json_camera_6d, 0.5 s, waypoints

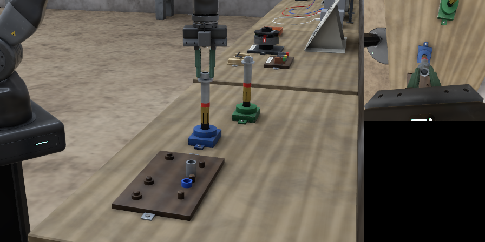R 61 -127 1350, 1 94 34, 100 2 -9, 23. Camera 538, -1 -94 -34
{"arm": {"position": [0.061, -0.127, 1.350], "rotation": [0.093, -0.340, 0.936, 0.996, 0.018, -0.092], "gripper": 0.023}}

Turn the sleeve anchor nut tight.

{"arm": {"position": [0.061, -0.127, 1.350], "rotation": [0.906, -0.154, 0.395, 0.424, 0.308, -0.852], "gripper": 0.000}}
